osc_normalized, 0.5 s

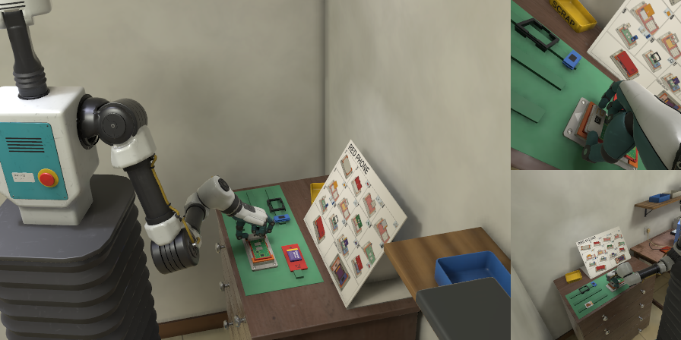R 295 -422 23, 1 -2 -100, 33 -94 2, 26, tips 16 20 106, 17 76 107, 6 45 63, -10 43 56, -22 42 51. Base. Camera -1275 -688 1196, 85 14 -51, 13 -99 -5

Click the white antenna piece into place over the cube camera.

[0.020, -0.011, 0.070, 0.000, 0.000, 0.000, 0.77, -0.003, -0.052, 0.011, -0.008, 0.063, 0.013, 0.000, 0.000, 0.000, 0.000, 0.000, 0.000, 0.000, 0.000, 0.000, 0.000, 0.000, 0.000]
